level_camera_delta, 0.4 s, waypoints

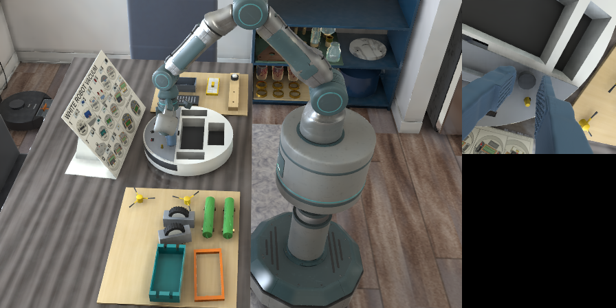R -192 1248 1436, 3 98 -20, 15 -21 -97, 30. Base. Camera 2103, 1 67 74, 100 -2 0

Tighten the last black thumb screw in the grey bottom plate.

R508511506500401500497
